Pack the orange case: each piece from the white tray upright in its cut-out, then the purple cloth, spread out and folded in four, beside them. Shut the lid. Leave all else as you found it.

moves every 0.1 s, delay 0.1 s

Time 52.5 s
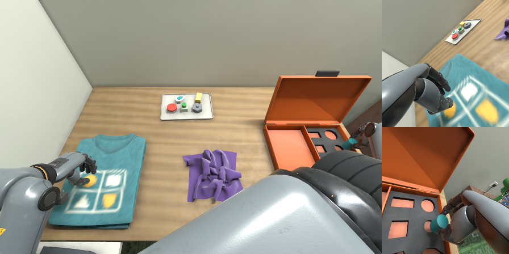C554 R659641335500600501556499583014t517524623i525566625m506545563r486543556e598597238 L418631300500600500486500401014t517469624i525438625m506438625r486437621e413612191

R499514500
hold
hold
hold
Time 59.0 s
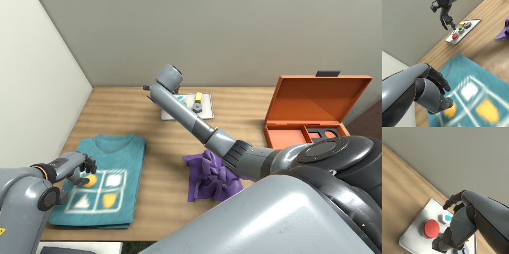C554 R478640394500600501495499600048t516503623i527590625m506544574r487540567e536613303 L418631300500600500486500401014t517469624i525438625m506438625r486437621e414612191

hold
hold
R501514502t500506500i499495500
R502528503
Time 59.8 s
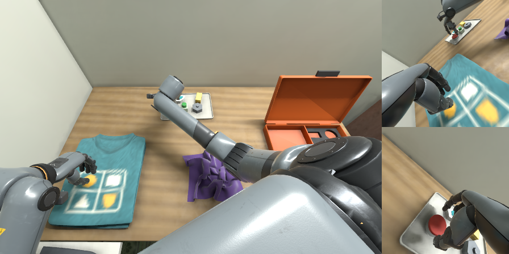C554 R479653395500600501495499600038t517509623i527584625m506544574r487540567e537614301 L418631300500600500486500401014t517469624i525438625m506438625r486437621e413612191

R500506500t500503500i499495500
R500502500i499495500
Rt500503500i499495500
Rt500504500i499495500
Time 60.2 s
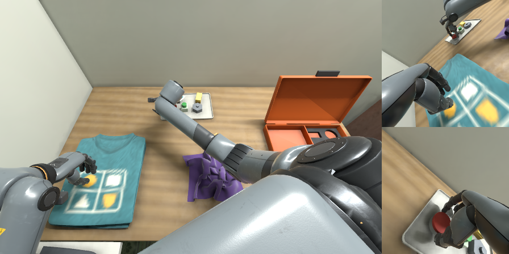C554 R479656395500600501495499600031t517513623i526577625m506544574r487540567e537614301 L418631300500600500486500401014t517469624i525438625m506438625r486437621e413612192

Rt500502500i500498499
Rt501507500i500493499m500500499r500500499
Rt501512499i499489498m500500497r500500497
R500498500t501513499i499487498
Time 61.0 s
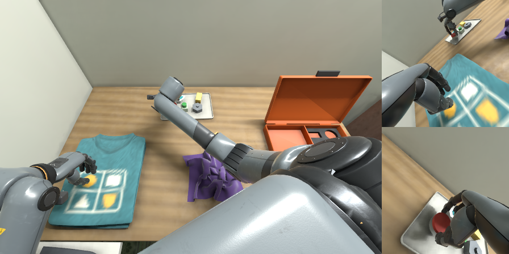C554 R479651394500600501495499600028t515515623i526574625m506544570r487540562e537614301 L418631300500600500486500401014t517469624i525438625m506438625r486437621e413612191

R537479484500506500500e523508486
R546492479500508500500t503514498m500500497r500501497e529511478
R550500477500509500500
R550501477500509500500m500500497
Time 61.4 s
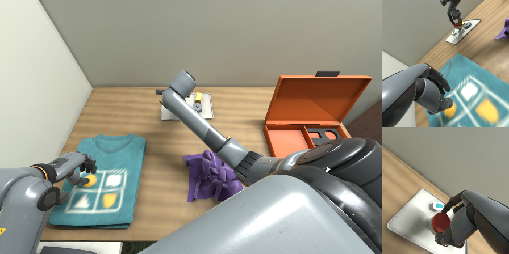C554 R493641388500600502504498600028t515515623i526574625m506544567r487541559e546618294 L418631300500600500486500401014t517469624i525438625m506438625r486437621e413612192

R550501477500509499500m500501498r500501499
R550501477500509499500
R550501477500509500500
R551501477500509500500
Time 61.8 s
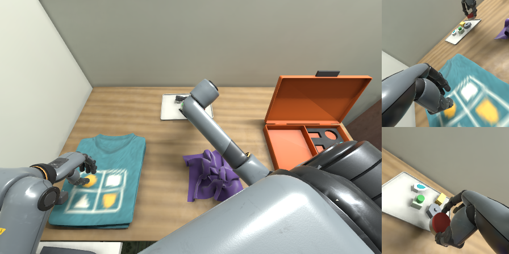C554 R515641378500600503517497599028t516515623i526574625m506545564r487542557e558621280 L418631300500600500486500401014t517469624i525438625m506438625r486437621e413612192

R551501477500509499500
R551501476500509499500e523496467
R549500477500509500500e522494466
R549500477500509500500e518493466
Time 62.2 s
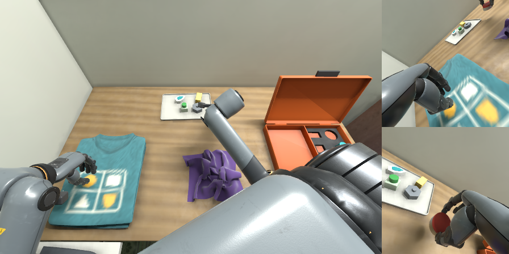C554 R537641367501600504530496595028t516515623i526574625m506545564r487542557e567621265 L418631300500600500486500401014t517469624i525438625m506438625r486437621e413612192

R550501476500509499500
R550501477500509499500
R550501477501509500500
R551501478501508500500
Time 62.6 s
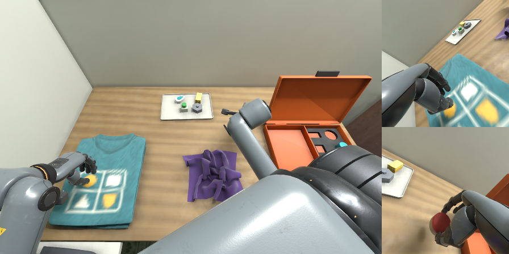C554 R558641357501600504542495591028t516515623i526574625m506545564r487542557e574618250 L418631300500600500486500401014t517469624i525438625m506438625r486437621e413612192

R551500481500509500500
R552500485500509499500
R553501489500509499500t504514498r500501499e509491486
R555501493501509499500e511492491
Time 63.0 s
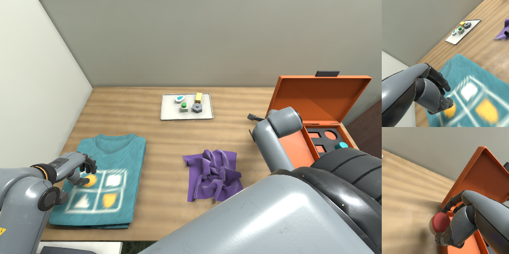C554 R580641349502600505553495585028t516515623i526574625m506545564r487542557e577613238 L418631300500600500486500401014t517469624i525438625m506438625r486437621e413612192

R555500497501509499500e510494498
R555500501500509499500e510496505
R554500504500509499500e511497510
R554500506501509499500e512497513
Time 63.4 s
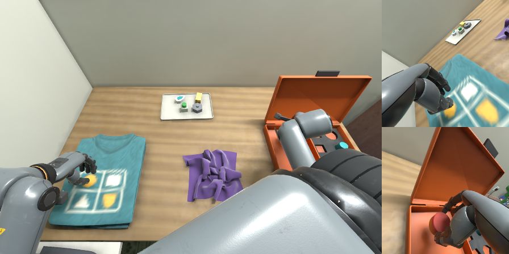C554 R604641348503600505564494577028t517515623i526574625m506545564r486543556e582610237 L418631300500600500486500401014t517469624i525438625m506438625r486437621e413612192

R553500507501509499500e513497515
R553500507501509499500
R554500506501509499500
R553500506501509499500
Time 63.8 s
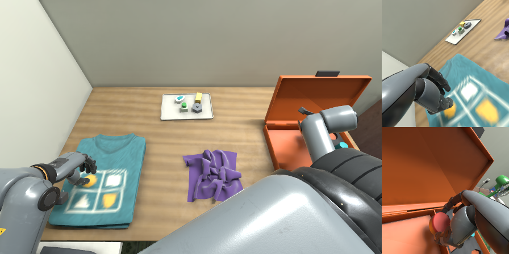C554 R627641351505600506573493567028t517515623i526574625m506545564r486543556e588609244 L418631300500600500486500401014t517469624i525438625m506438625r486437621e413612191

R553500507500508499500
R551501507500508499500
R541505505501507499500
R529511504501505499500
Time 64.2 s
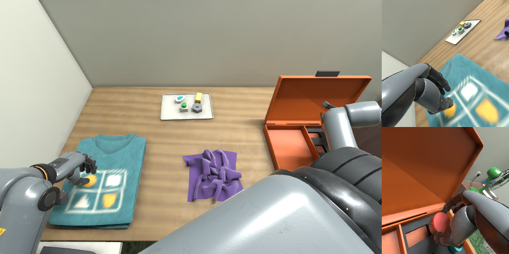C554 R650641353506600506581492558028t517515623i526574625m506545564r486543556e593606253 L418631300500600500486500401014t517469624i525438625m506438625r486437621e413612191

R515518502e502499508
R504521500
R499515499t501514498
hold
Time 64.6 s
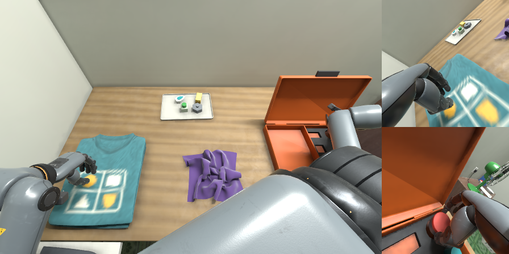C554 R659648354506600506584491554028t517515623i526574625m506545564r486543556e594606257 L418631300500600500486500401014t517469624i525438625m506438625r486437621e413612191

hold
hold
R501501500
R503502499501500500500
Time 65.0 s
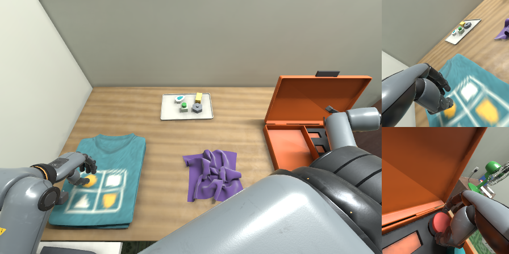C554 R658650354507600506584491554028t516515623i526574625m506545564r486543556e594607257 L418631300500600500486500401014t517469624i525438625m506438625r486437621e413612191

R503503499
R502504499
R500504500
R500504501
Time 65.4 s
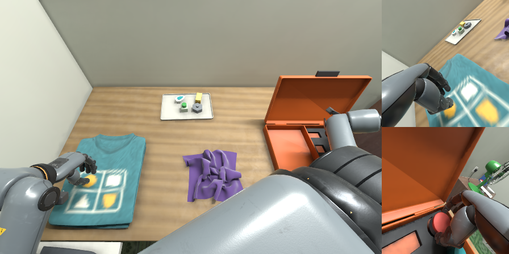C554 R660651354507600507584491554028t516515623i526574625m506545564r486543556e594607257 L418631300500600500486500401014t517469624i525438625m506438625r486437621e413612192

R500504501
R500504500
R500504499
R500500500
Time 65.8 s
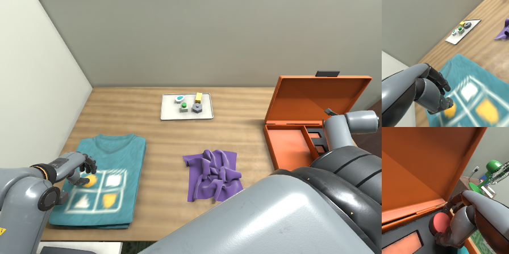C554 R660653355507600507584490554028t516515623i526574625m506545564r486543556e593607258 L418631300500600500486500401014t517469624i525438625m506438625r486437621e413612191

hold
R501499500
hold
hold
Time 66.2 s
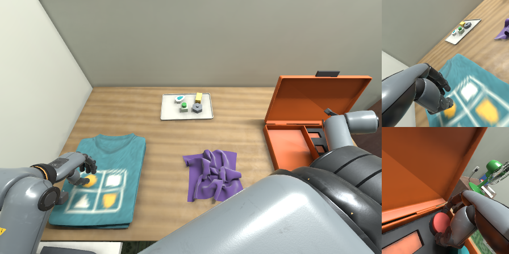C554 R660653355507600507584491554028t516514623i526574625m506545564r486543556e593607258 L418631300500600500486500401014t517469624i525438625m506438625r486437621e413612191

hold
Rt504514499i499487498
R501497499
R501494499
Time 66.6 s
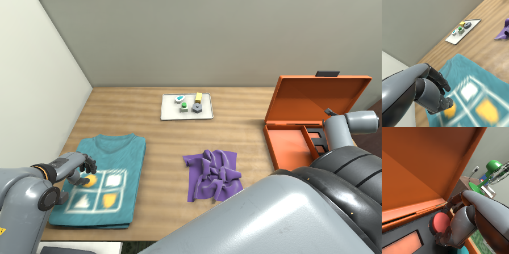C554 R660653355507600507584491554028t516514623i526574625m506545564r486543556e593607258 L418631300500600500486500401014t517469624i525438625m506438625r486437621e413612192

hold
hold
hold
hold
R500502500t501514498
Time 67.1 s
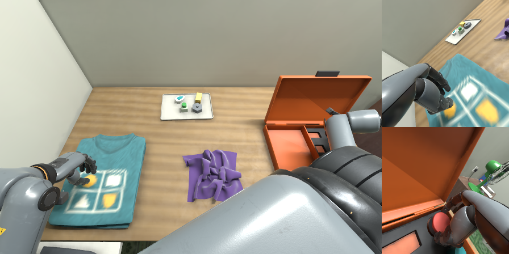C554 R660651354507600507584491554028t517515624i526575625m506545564r486543556e594607257 L418631300500600500486500401014t517469624i525438625m506438625r486437621e413612191

R500503500
R500504500500500501500
R500504500
R500504500
